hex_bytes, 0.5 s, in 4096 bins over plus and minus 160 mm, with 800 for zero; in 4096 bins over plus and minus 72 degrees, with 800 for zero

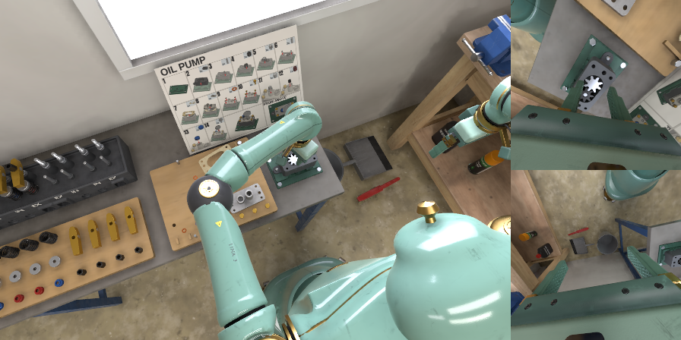R 502 718 337, 0 100 0, -93 0 -38, 110. L 109 860 369, 0 100 1, -68 -1 73, 45. Base. Camera 953, 0 94 35, 100 0 0

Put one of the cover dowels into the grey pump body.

800800800800800800000C13BF67968038037B5C44800800800
